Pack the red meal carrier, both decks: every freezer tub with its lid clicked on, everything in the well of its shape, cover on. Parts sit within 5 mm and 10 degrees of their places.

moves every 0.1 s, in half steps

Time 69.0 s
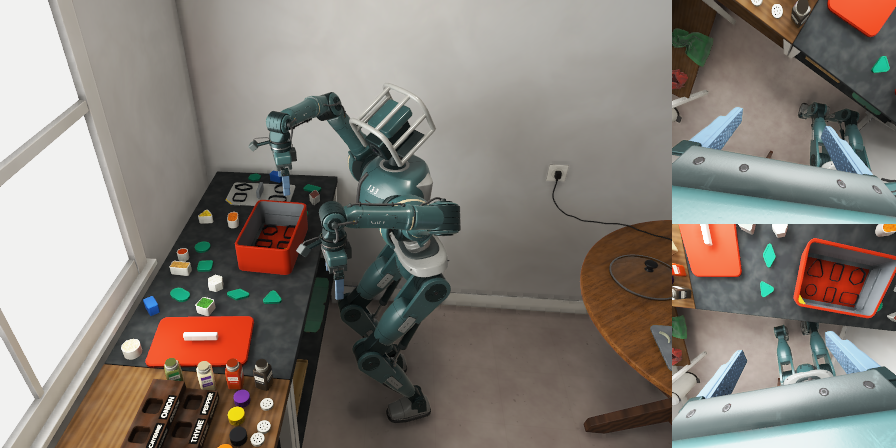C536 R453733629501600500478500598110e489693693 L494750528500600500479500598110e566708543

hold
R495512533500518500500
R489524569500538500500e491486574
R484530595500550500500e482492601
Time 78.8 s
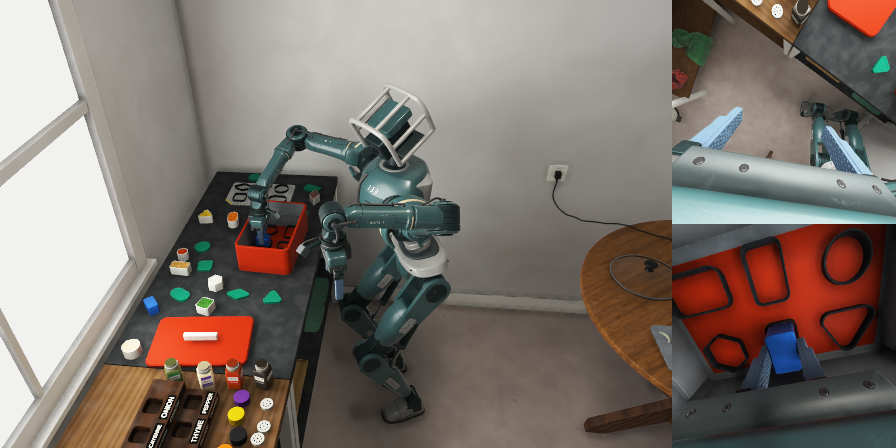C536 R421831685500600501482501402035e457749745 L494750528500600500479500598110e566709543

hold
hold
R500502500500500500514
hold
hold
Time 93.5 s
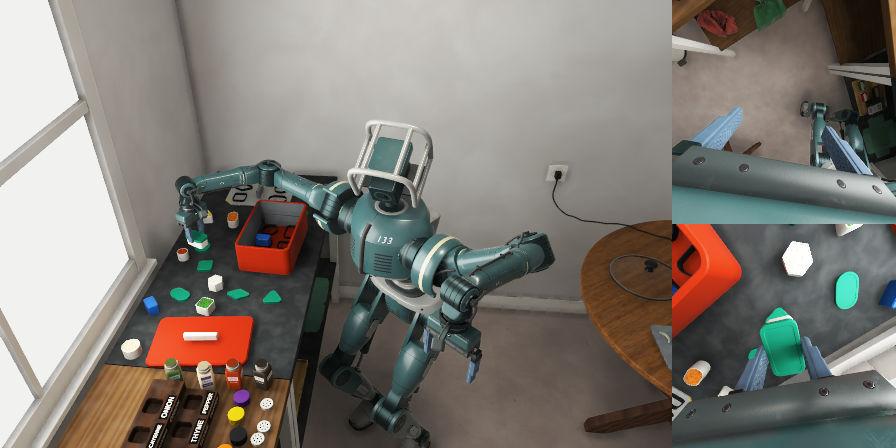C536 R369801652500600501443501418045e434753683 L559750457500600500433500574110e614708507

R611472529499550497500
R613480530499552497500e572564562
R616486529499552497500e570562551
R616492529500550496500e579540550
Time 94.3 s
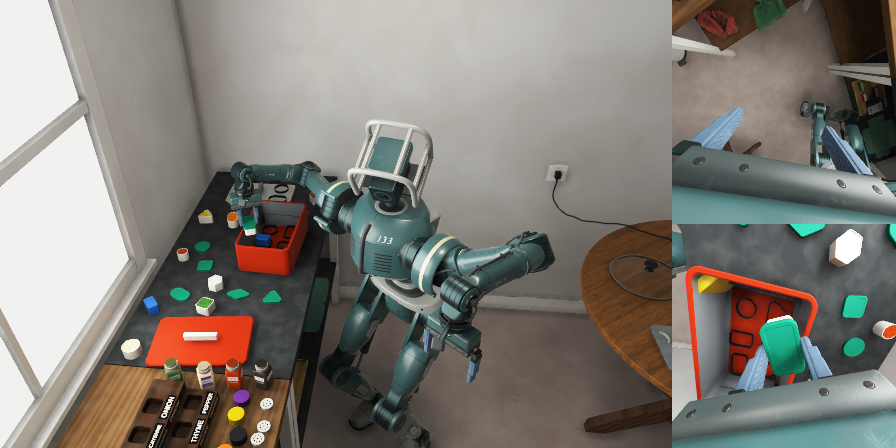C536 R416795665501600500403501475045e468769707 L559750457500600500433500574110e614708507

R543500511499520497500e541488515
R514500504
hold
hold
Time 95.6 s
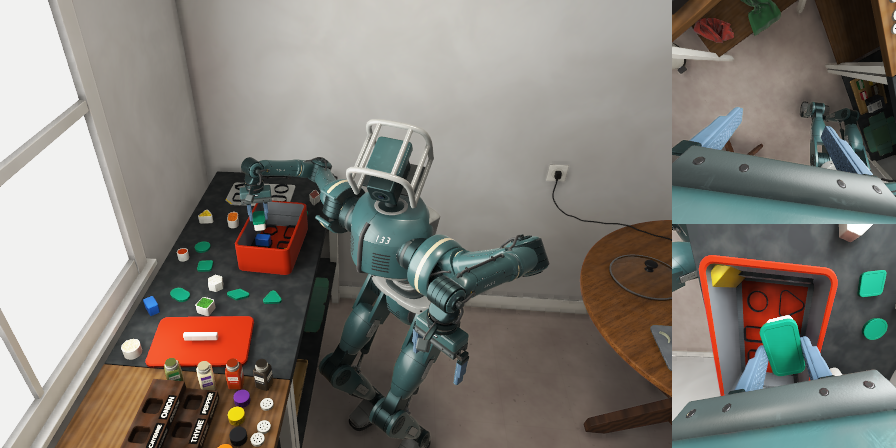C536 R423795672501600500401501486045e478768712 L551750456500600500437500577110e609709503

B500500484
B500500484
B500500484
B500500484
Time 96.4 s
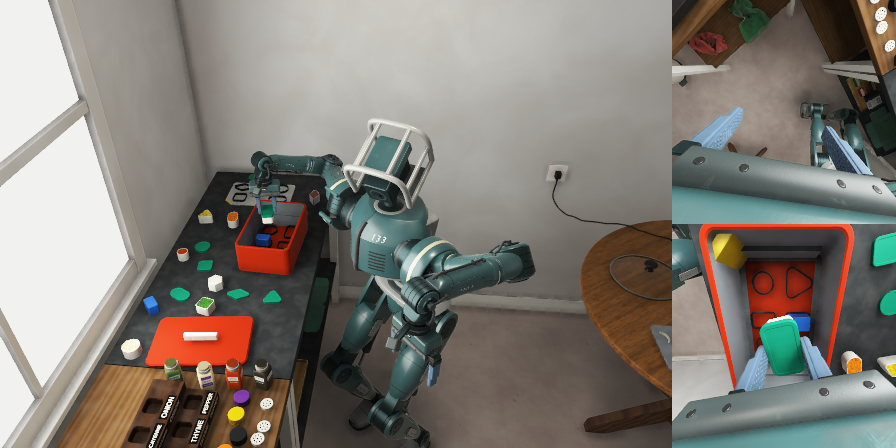C536 R429795682501600499400501495045e489768717 L538750456500600500444500583110e600708498

B500500493
B500500495
hold
B500500499
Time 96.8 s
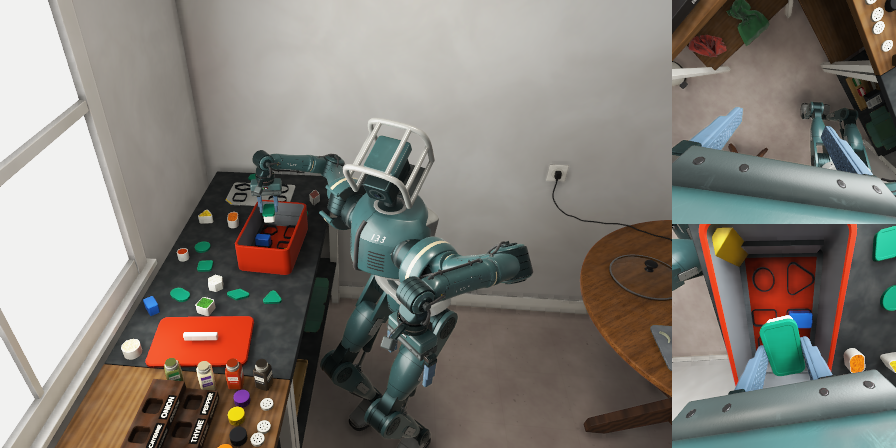C536 R430795684501600499400501496045e491768718 L536750456500600500445500583110e598708497

B500500497
B500500494
B500500491
B500500489
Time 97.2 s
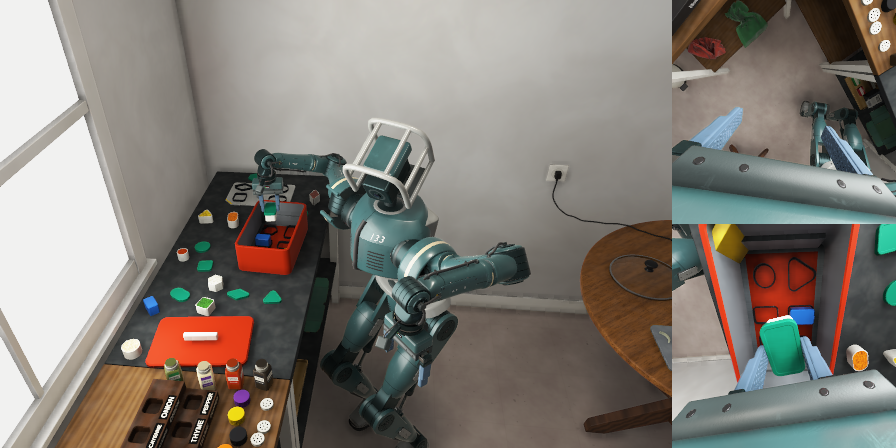C536 R432795686501600499400501498045e493768719 L533750456500600500446500584110e597709496

B500500487
B500499486
B500499485
B500500484
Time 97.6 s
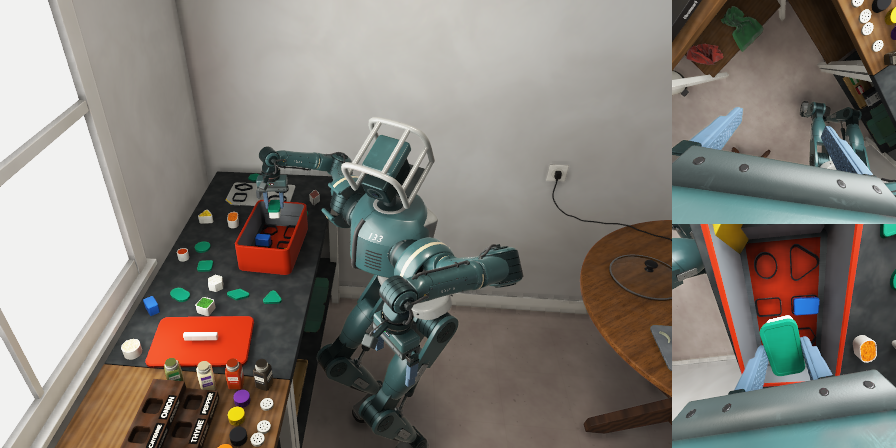C536 R436796691501600499400501503045e497768721 L527750457500600500450500587110e592709494

B500501483
B500500483
B500500484
B500500486
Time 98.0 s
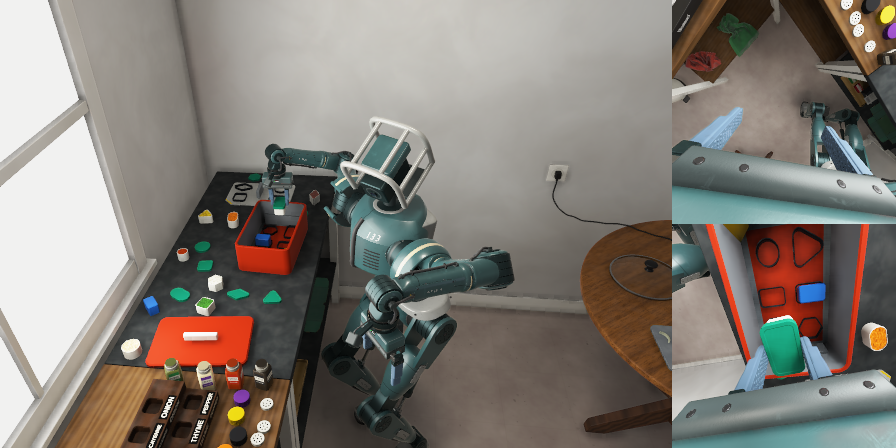C536 R441796696501600499400501508045e504768723 L520750458500600500455500589110e586709491

B500500487
B500500489
B500500491
B500500493
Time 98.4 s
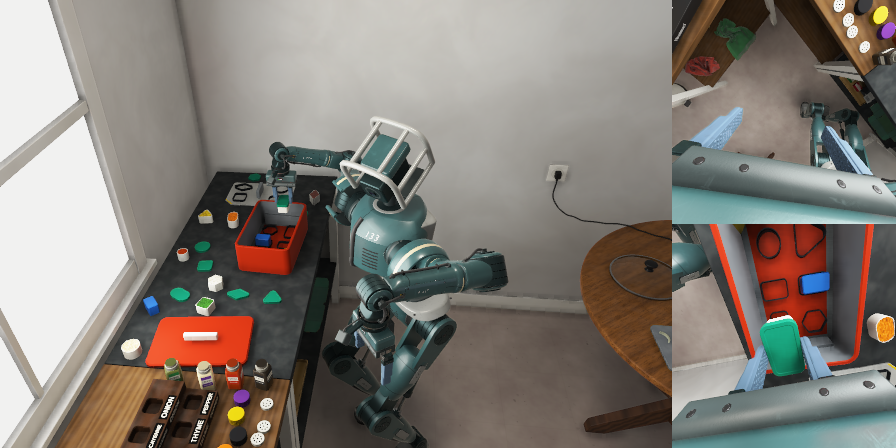C536 R444795699501600499401501511045e508768725 L515750459500600500458500591110e583708490

B500500496
B500500498
B500500496
B500500492
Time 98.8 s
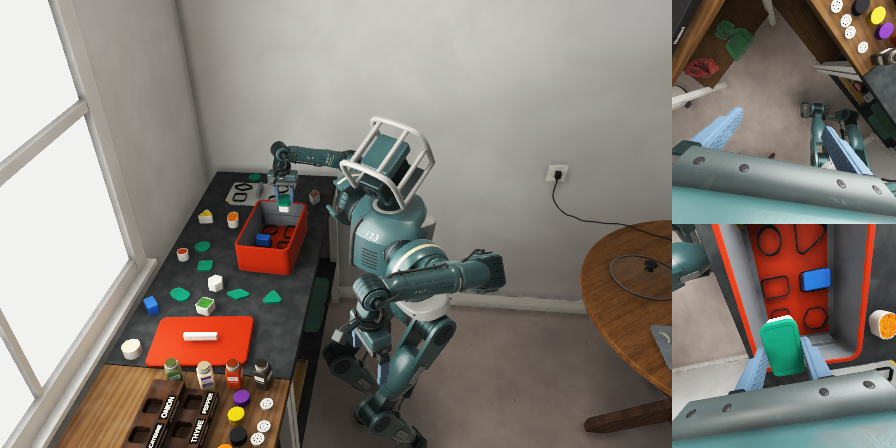C536 R445795701501600499401501512045e509768725 L513750459500600500459500591110e581708489

B500500489
B500500488
B500500490
B500500494
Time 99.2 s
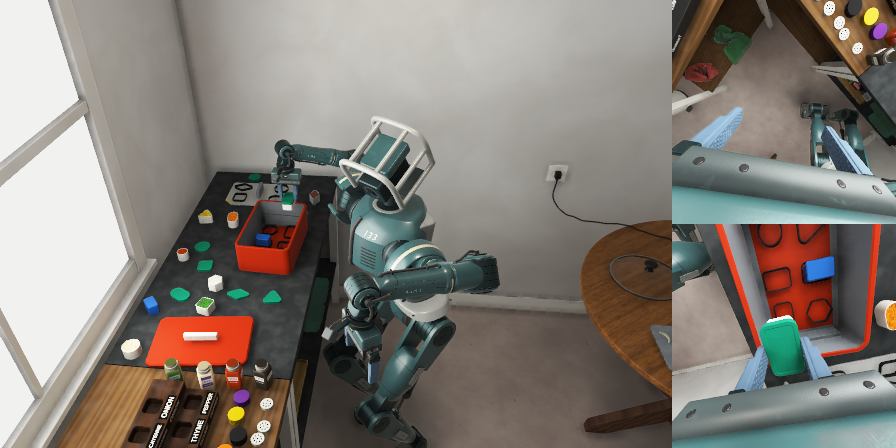C536 R448795704501600499401501515045e513768726 L509750460500600500462500592110e578709488

hold
hold
R497510497504502500500e506488502
R493526495506504500500e506474502
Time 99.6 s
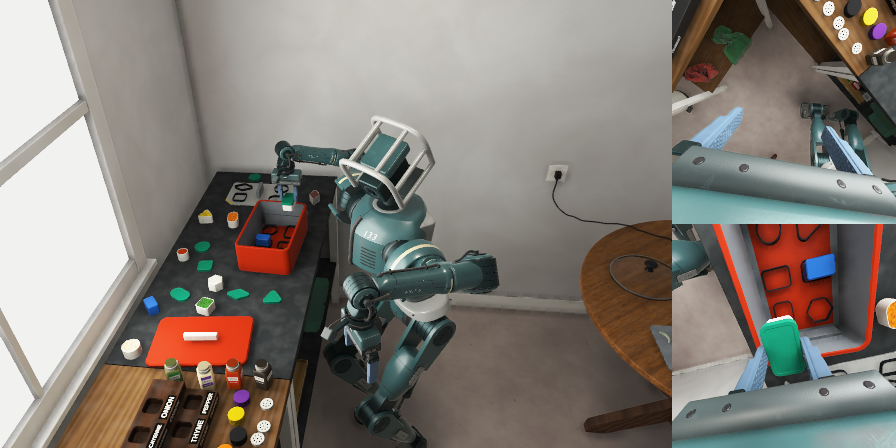C536 R448797703501600501401501517045e514766726 L509750460500600500462500592110e577708488

R495552496e514466502
R499576497e520476500
R500588500e518492499
R500590500e507496499
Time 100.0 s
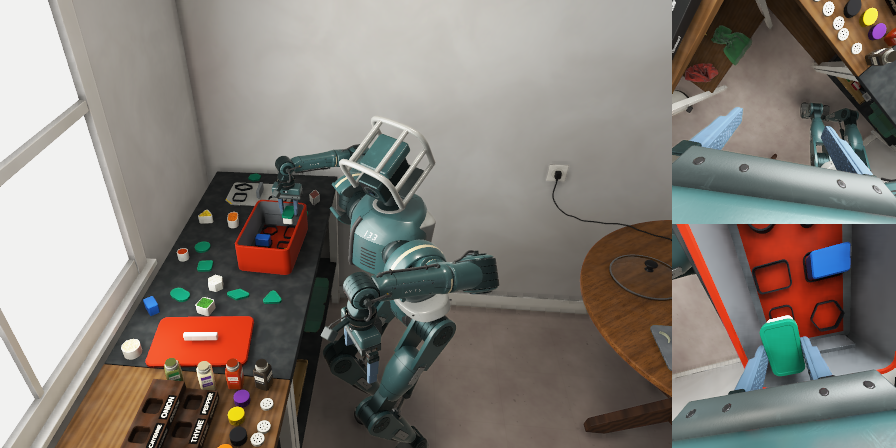C536 R447814703501600502401501517045e517762726 L509750460500600500462500592110e577709488

R500578500e504502500
R502560501
R500540500
R500530500
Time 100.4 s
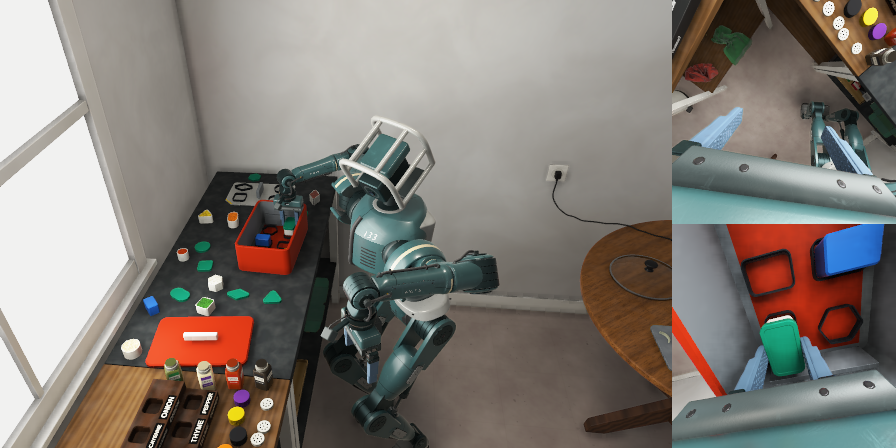C536 R448826703501600502401501517045e517762726 L509750460500600500462500592110e577708488

R500522500
R500520500
R500512500
hold
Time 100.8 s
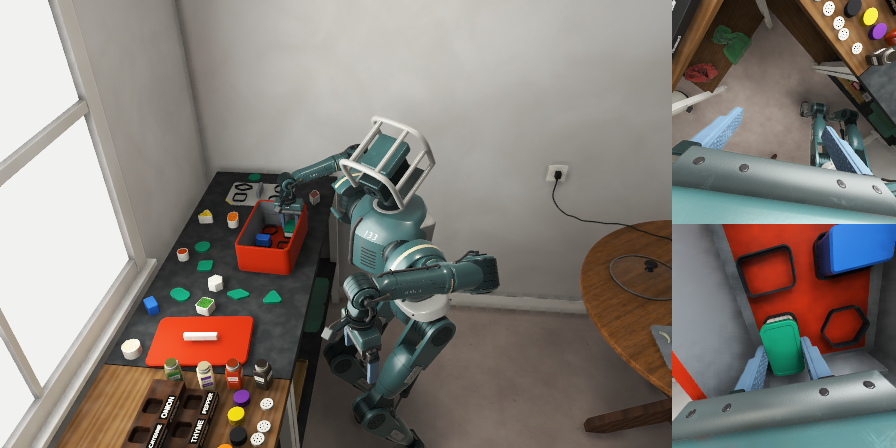C536 R448829703501600502401501517045e517761726 L509750460500600500462500592110e577708488

hold
R500504500500500500513
R500502500
hold
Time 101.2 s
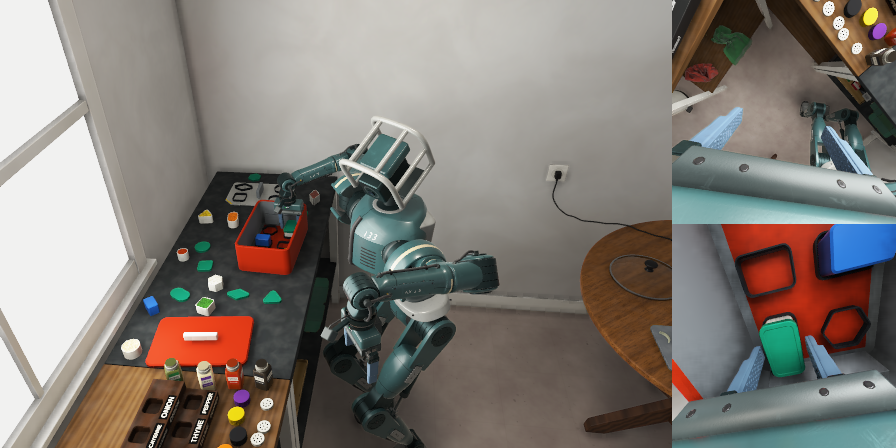C536 R448830703501600502401501517058e517761726 L509750460500600500462500592110e577709488

hold
hold
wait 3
R500464500
R500430500e505504498
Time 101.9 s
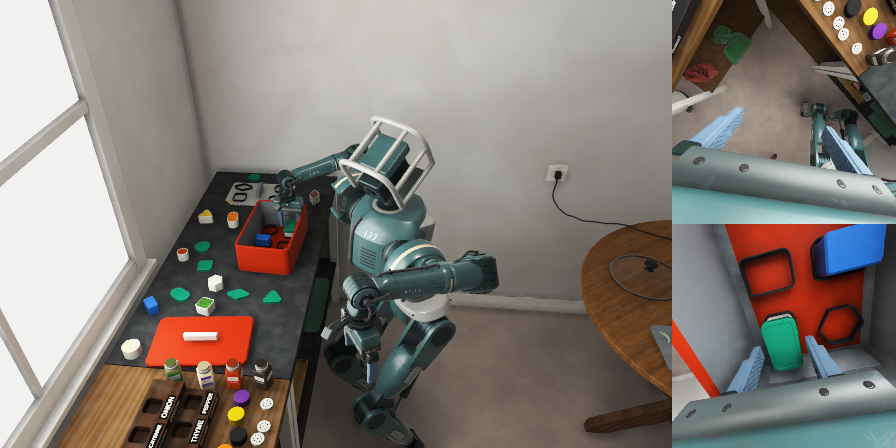C536 R448824703501600502401501517058e517761726 L509750460500600500462500592110e577709488

R500416500503494499500e506506500
R501416503504484500506e500502500
R505424513509470499500
R508432527512456498500e506480500
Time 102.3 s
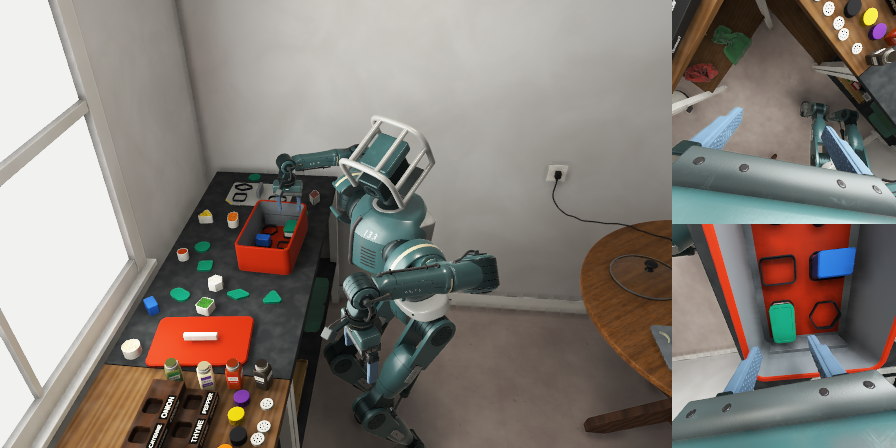C536 R448807705500600507400500500064e518761726 L509750460500600500462500592110e577708488

R513446547513448499500e525468497 Le499502502
R518458562516446502500e546460493 Le497500501
R520472571516446504500e561474489
R520486576515444506500
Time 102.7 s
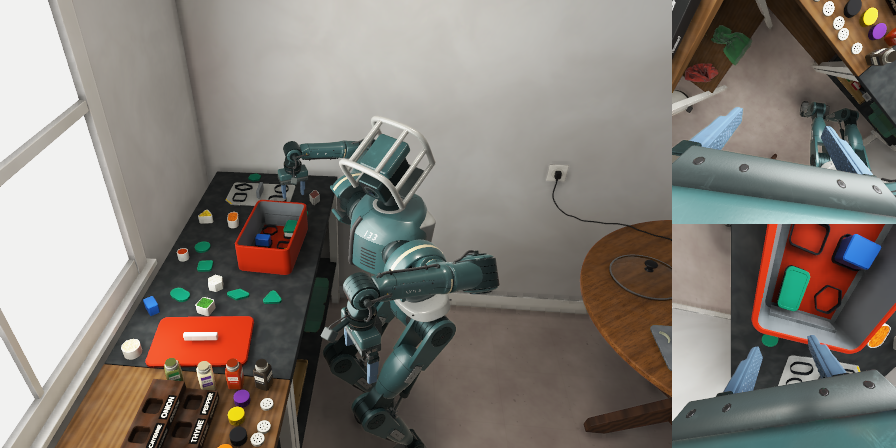C536 R452799719493598517408501461064e527755725 L509750460500600500462500592110e577708488

R522494578514444508500
R522500576514444508500e565522479
R520512571513444510500e558538476
R517526563511444511500e554536475
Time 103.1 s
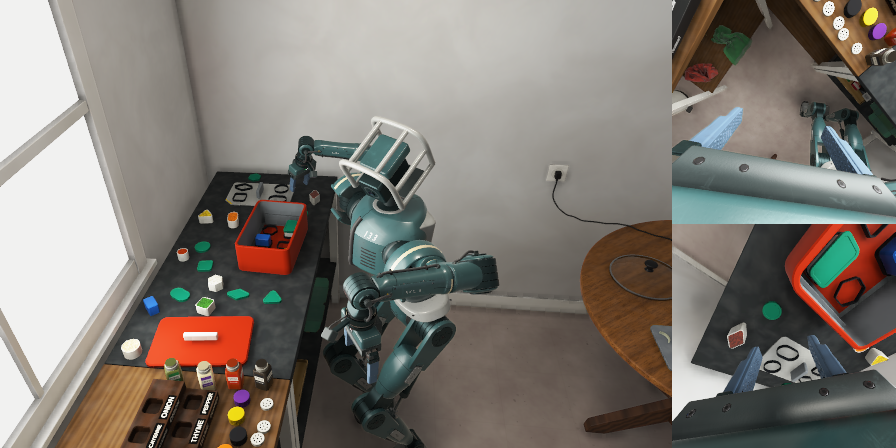C536 R456800735479596520432500426064e540759720 L509750460500600500462500592110e577709488

R511536546509450510500e547532476
R505542524507460509500e526572478
R501534509505478504500e494614482
R497518501e485584489
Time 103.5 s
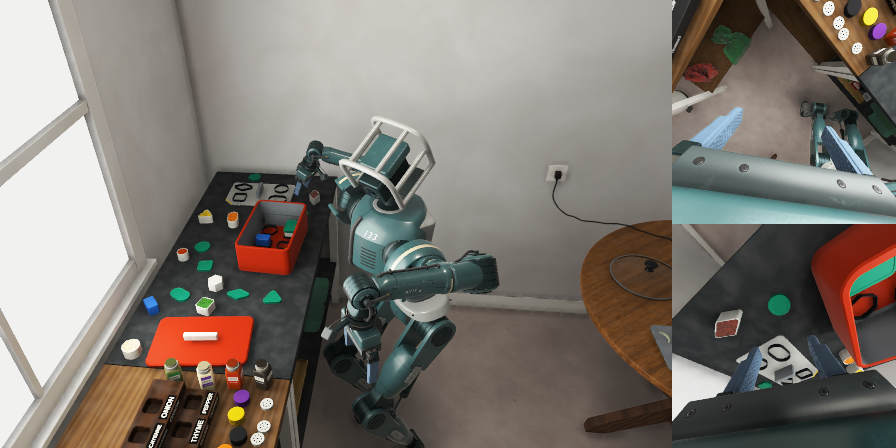C536 R457808740469594517452500412064e545775716 L509750460500600500462500592110e577708488

R498504499
R501498498500500500500
hold
hold
hold
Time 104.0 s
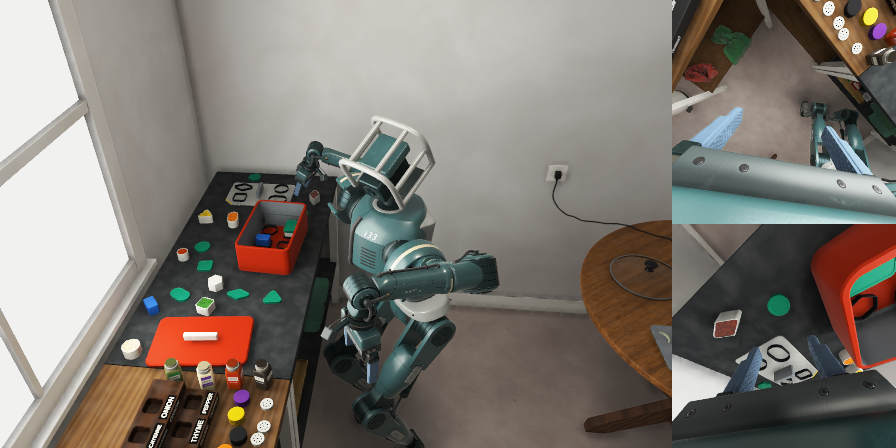C536 R457808740469594517452500412064e544778715 L509750460500600500462500592110e577708488

R498502504500482500500e480554492
R497506507500462500500e461588484
R498512506500448500500e459580483
R499516502500440500500e473542491
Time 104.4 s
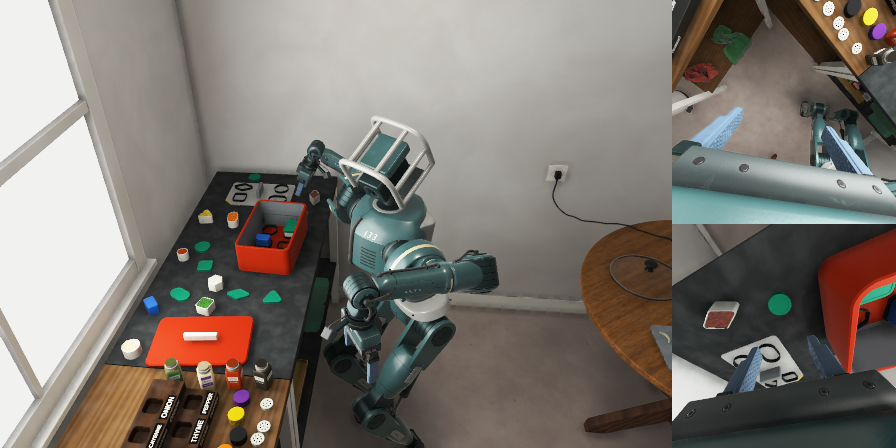C536 R457809741466594509475500403064e538791713 L509750460500600500462500592110e577708488

R498518499500436500500e489510500
R498518499500436500500e502478510
R501518498500436500500e507466514
R501518498502436501500
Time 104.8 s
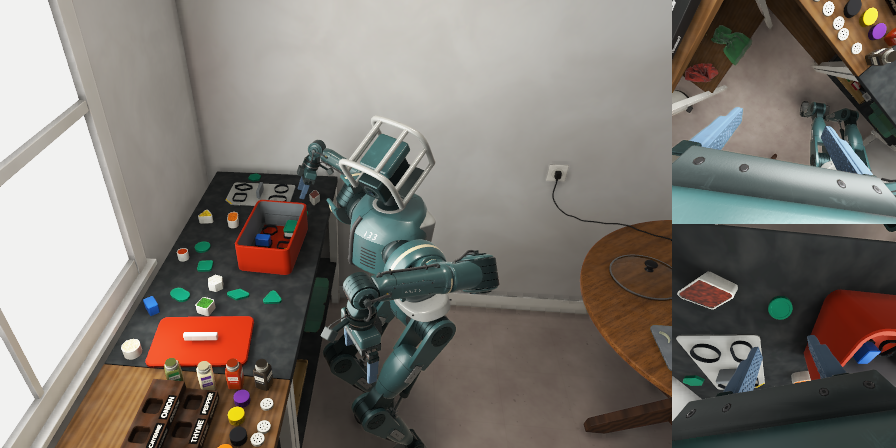C536 R457813740466594491522499403064e537789714 L509750460500600500462500592110e577708488

R502518496502436501500
R502520496500438500500e492466518
R503524499500444500500
R504532500500454500500
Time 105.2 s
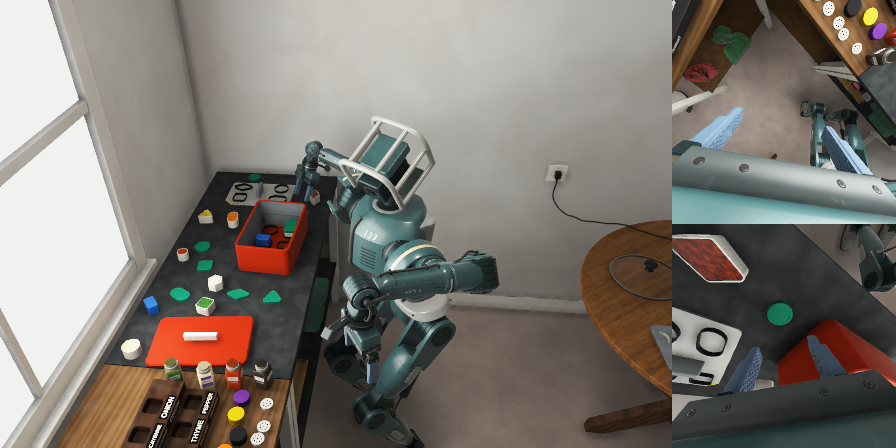C536 R457818740473594477563499423064e536783717 L509750460500600500462500592110e577708488

R502546501500472500500
R500554500
R500536500
hold
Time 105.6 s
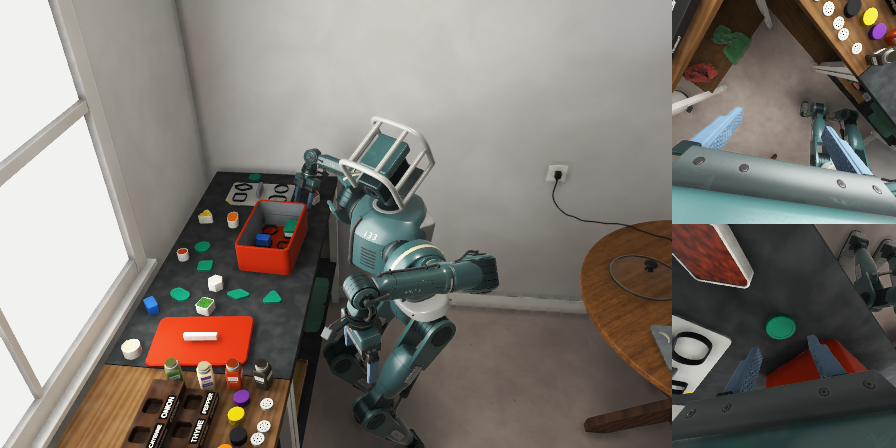C536 R457827740477594474573499431064e535785717 L509750460500600500462500592110e577708488

hold
hold
hold
R499530502e499516493
R499556502502500501500e500524489
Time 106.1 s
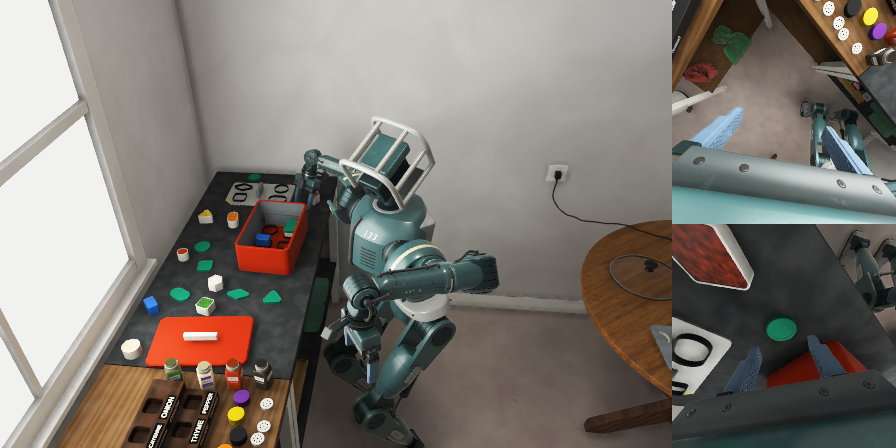C536 R457829740476594474572499431064e535786717 L509750460500600500462500592110e577708488

R500552500e499520491
R500534500500500500460
R500518500500500500460
R500510500500500500460
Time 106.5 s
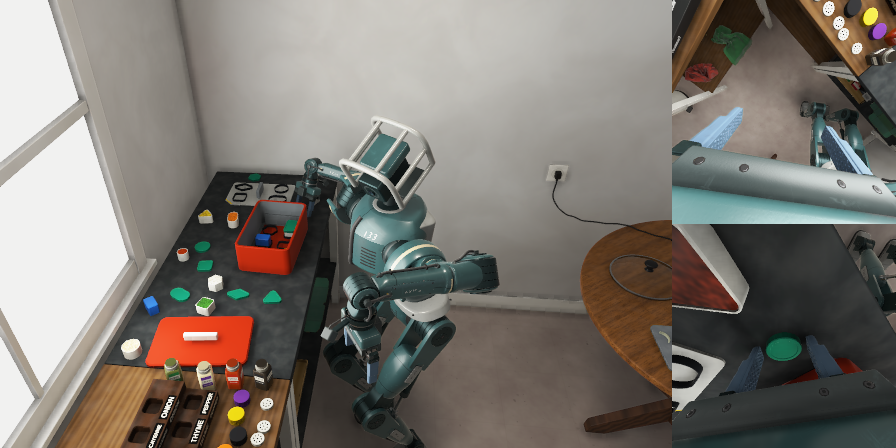C536 R457838740476594474573500431056e534789715 L509750460500600500462500592110e577708488

R500504500500500500460
R500504500500500500460
R500504500500500500490
R500504500500500500490
R500504500500500500490
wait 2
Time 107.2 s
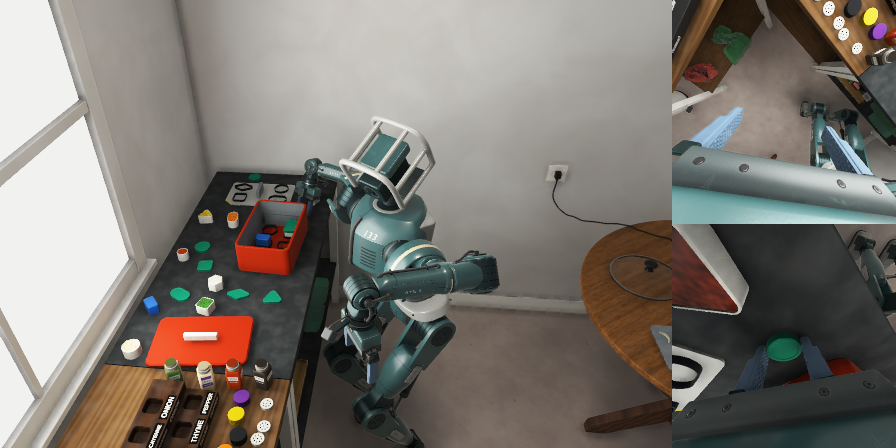C536 R458838740476594474573500431046e534789715 L509750460500600500462500592110e577708488

R498468499500504500500
R496428498500506500500e503480508
R490396494500508500500e496472514
R480386490500510500500e488466519
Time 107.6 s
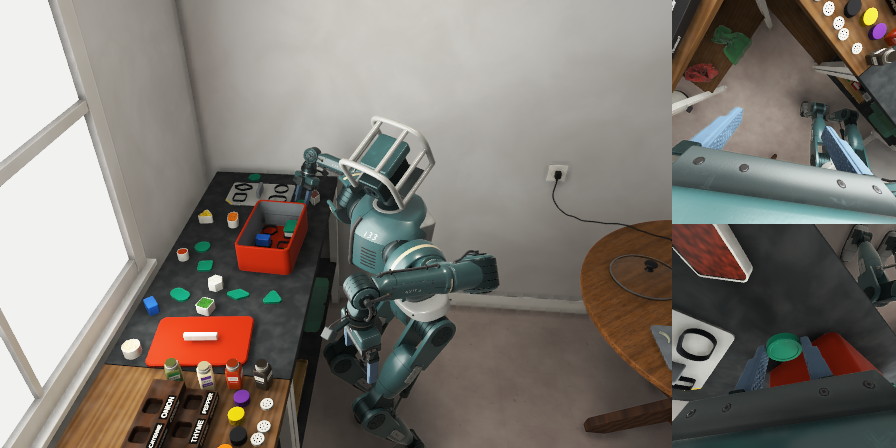C536 R456821739475594476569500427046e535785717 L509750460500600500462500592110e577708488

R465386479500512500500e476464522
R448396468500512500500e469446528
R429422453500510500500
R410452441500510500500
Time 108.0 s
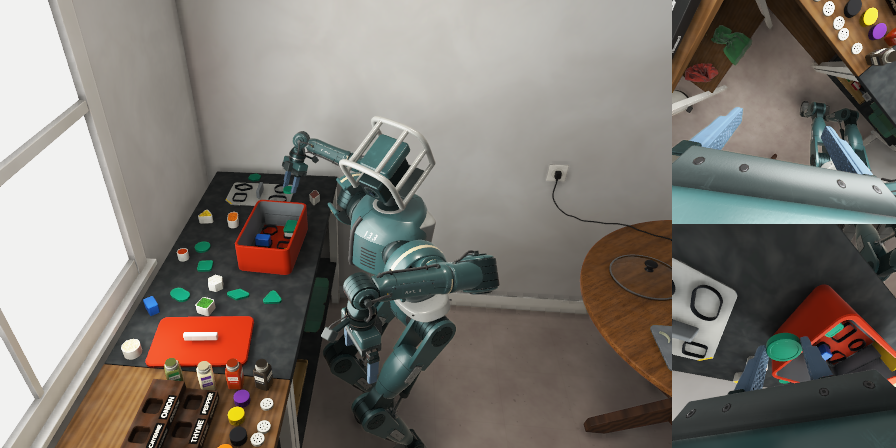C536 R443801731473594479562500422046e528775723 L509750460500600500462500592110e577709488

R399476436500512500500
R395494435500512500500e420482514
R396500433499512502500e416486508
R396500433499512502500e412478504
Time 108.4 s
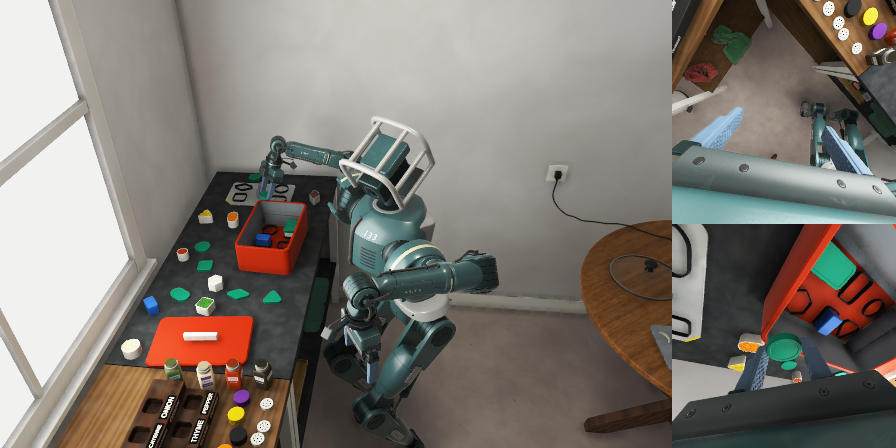C536 R420800716471594481555500417046e510770726 L509750460500600500462500592110e577708488

R395500435499512502500
R395500435499510502500
R396500433500510500500
R396500433500512500500
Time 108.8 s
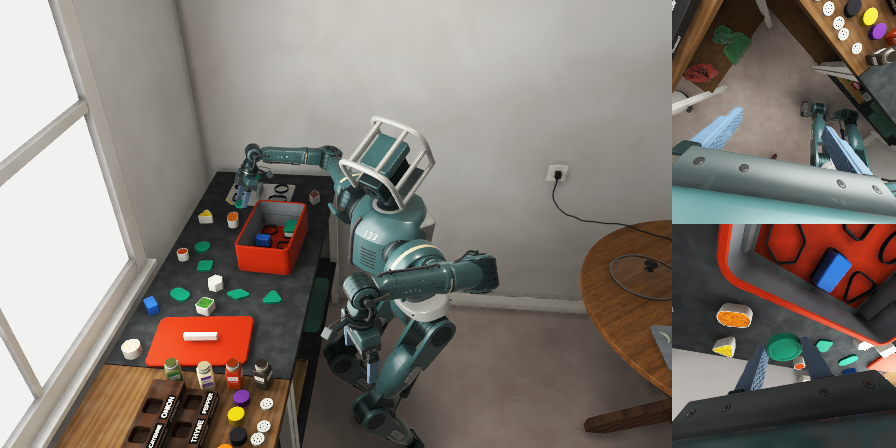C536 R397800701470594483548500412046e489762724 L509750460500600500462500592110e577708488

R396502433501512503500
R393502434501512503500
R395506435499512502500
R395510435499512502500e400472434
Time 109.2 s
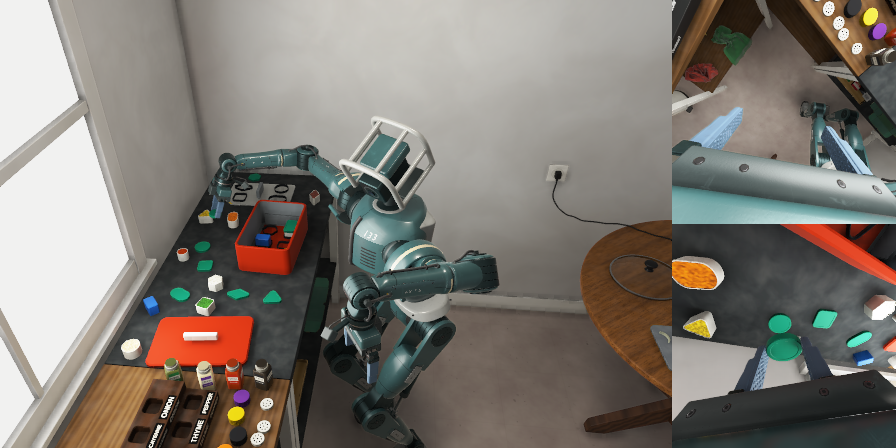C536 R375801687468594486540500408046e467755715 L509750460500600500462500592110e577708488

R394518436502512501500e405470421
R396524437501510503500e407482411
R405538443501510503500
R419554451500510500500
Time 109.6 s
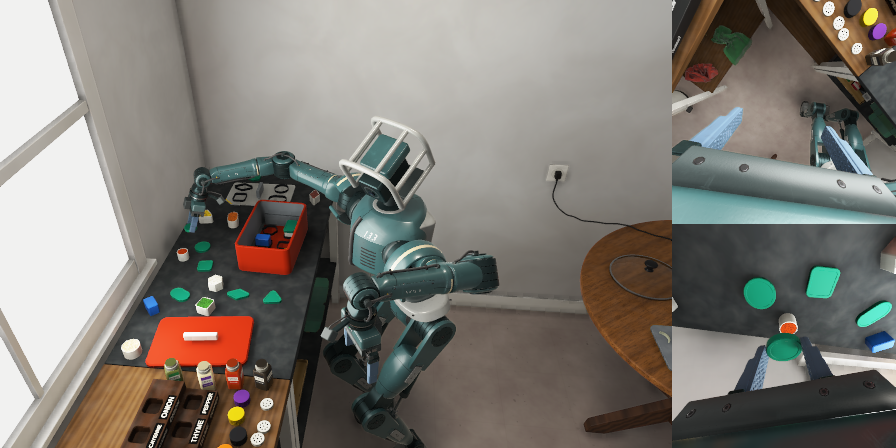C536 R353808673467594489533501406046e447751695 L509750460500600500462500592110e577709488

R446560469499510502500
R471556486499508502500
R489532500
R497510501
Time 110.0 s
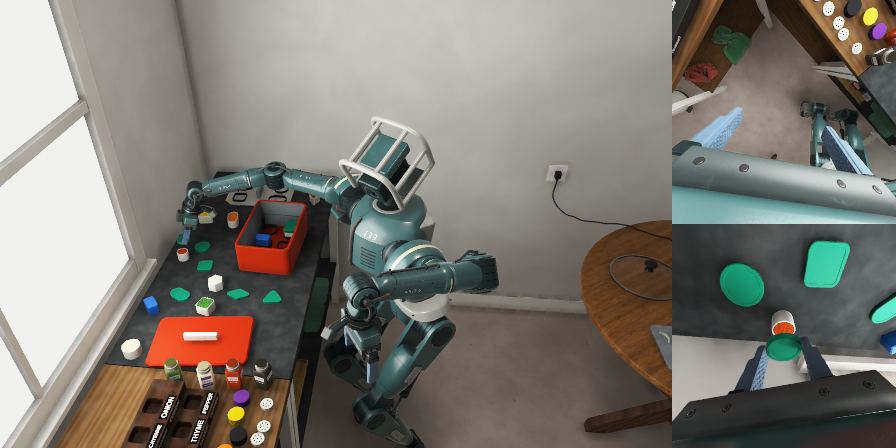C536 R347818670466594490529500404046e440756685 L509750460500600500462500592110e577709488

hold
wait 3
R499500502
hold
hold
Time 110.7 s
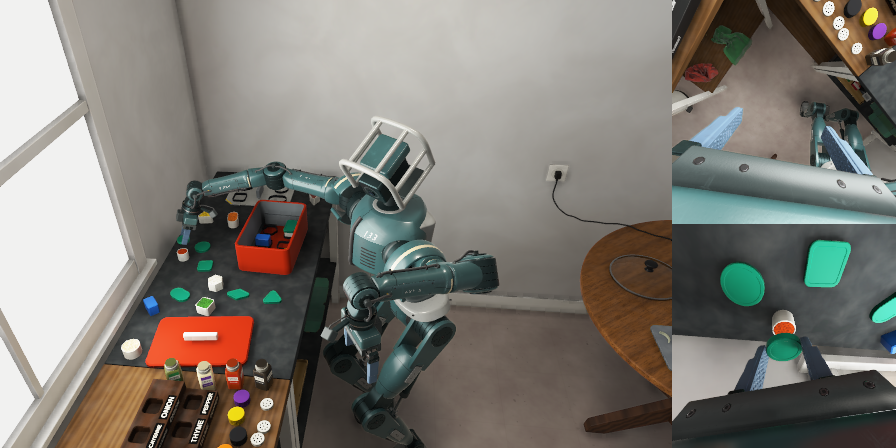C536 R347818670466594490529500404046e440756684 L509750460500600500462500592110e577709488

R487524495
R475548492
R482552492
R494540498
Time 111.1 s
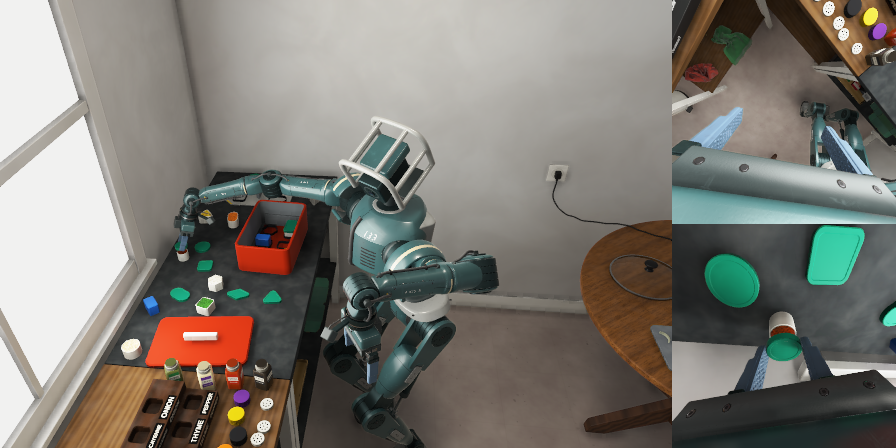C536 R344825668467594490529500404046e436761677 L509750460500600500462500592110e577709488

R499526502
R500520500
R500516500
R500510500
